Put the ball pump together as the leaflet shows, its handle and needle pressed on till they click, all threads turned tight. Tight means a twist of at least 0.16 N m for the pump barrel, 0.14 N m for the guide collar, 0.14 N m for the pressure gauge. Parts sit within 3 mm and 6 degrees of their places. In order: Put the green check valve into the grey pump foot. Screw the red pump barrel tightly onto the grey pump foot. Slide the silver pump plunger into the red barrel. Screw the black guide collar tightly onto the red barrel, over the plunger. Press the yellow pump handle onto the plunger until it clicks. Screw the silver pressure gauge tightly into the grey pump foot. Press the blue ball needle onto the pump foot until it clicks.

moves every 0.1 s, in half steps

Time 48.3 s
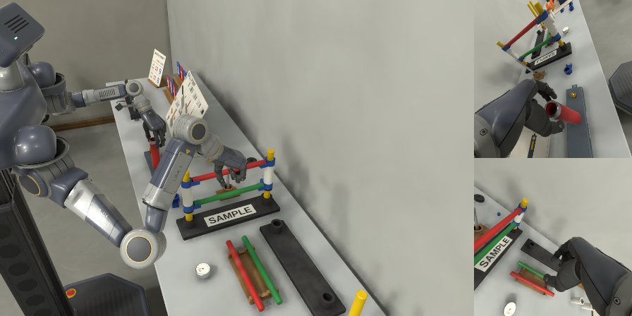C536 R495668451500600500593500537017t515524624i515570625m506544574r490540566l478539559e444670391 L412715570500600499426500568049t515486625i524421625m506422625r490460566l479461560e320675580

L498500500502454502500t500495500i500505500m501504501
L498500500502416502500
L496496498500438498500t500495500i500505500m500505500
L498496498500478498500t500495500i500505500m500506500
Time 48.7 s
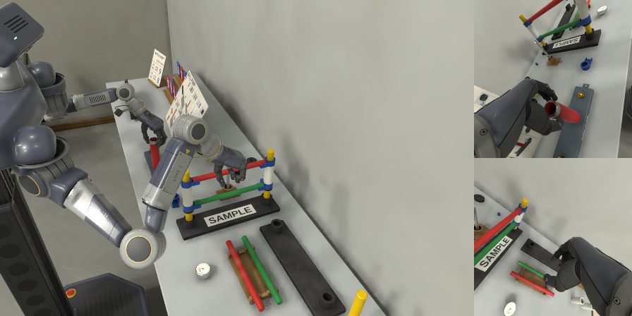C536 R494667451500600500593500537017t515524624i515570625m506544574r490540566l478539559e444670391 L411715570500600500405500533039t515481625i524427625m506426625r490460566l479461560e313679575

Lt500496500i500505500m500506500
L500500500500500500500t500495500i500505500m500505500
Lt500500499i500505500m500506500
Lt500498500i500501500m500501500
Lt500487498i499505499m500505498r500500499l500500499
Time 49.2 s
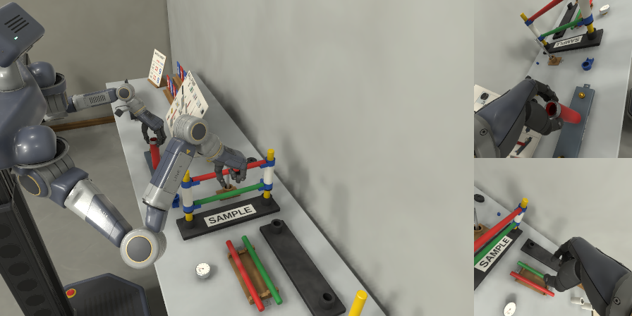C536 R495668451500600500593500537017t515524624i515570625m506544574r490540566l478539559e444670391 L412715570500600500405500532033t515480625i524432626m506432626r490460566l479461560e313679575

L498500498500506500500t502476494i498509497m499509496r500500497l500500497
L498500498500534500500t502471491i498513496m499513494l501500497
L498500498500564500500r500500497
L500500498500578500500t501472491i499514496m500514495r500500497l501499498
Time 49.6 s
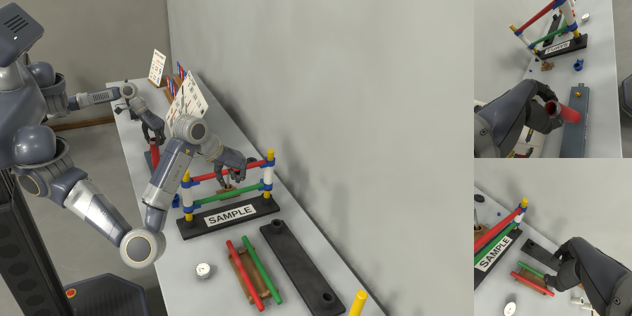C536 R494668452500600500593500537017t515524624i515570625m506544574r490540566l478539559e444670391 L411715571499600500416499554029t519476624i523432625m505433625r490460563l479461557e317677578

L498498496500576500500t497473491l501500498e556470538
L498498496500548500500t493473492m501512496r500500497l500500498
L496498496500518500500l500500498
Lt489473491m501510496r499500497l500500498
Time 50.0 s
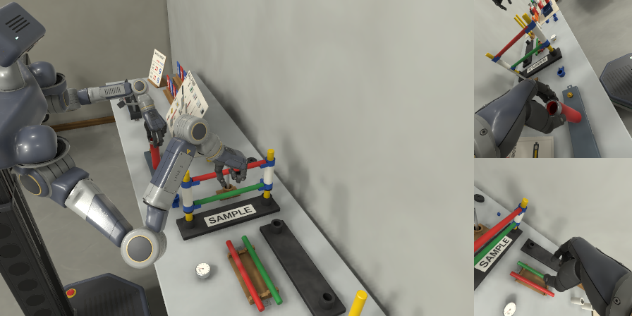C536 R495668452500600500593500537017t515524624i515570625m506544574r490540566l478539559e444670391 L412715571499600500440500580027t524476624i524432625m505435625r491460560l479460555e324673583

Lt488473491r499499498l500499498
Lt491480494i498511497m501508497r500499499
Lt496493499i499504499m501503499r500500501l500500501
Lt500501500i500499500m500499500
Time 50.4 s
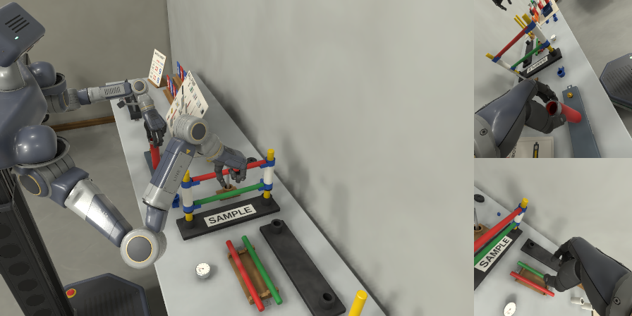C536 R495668452500600500593500537017t515524624i515570625m506544574r490540566l478539559e444670391 L412715571500600500440500580028t524476624i524432625m504434625r490459558l479460553e324673583

L496498496t500502500i501498500m500498500
Lt500502500i501496500m500498500
Lt500503500i500495500m500497500
Lt496508500i500492500m501489500r500500502l501501502
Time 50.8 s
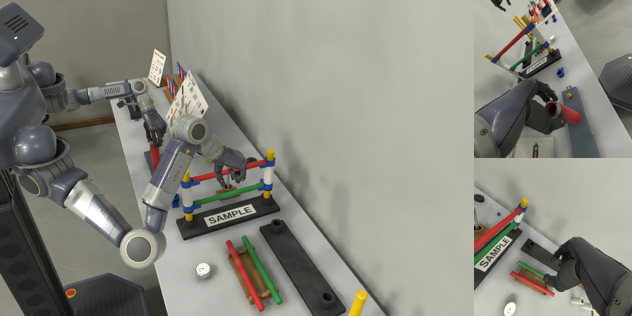C536 R495668451500600500593500537017t515524624i515570625m506544574r490540566l478539559e444670391 L412715570499600500441500581035t524480625i524428625m504431625r490460559l478460554e324673583

Lt494506500m501490500l501502503
Lt493504500i500496500r500500502
Lm501498500r500500502l500500502
Lt497500500r500500502l500500502
Lr500500502
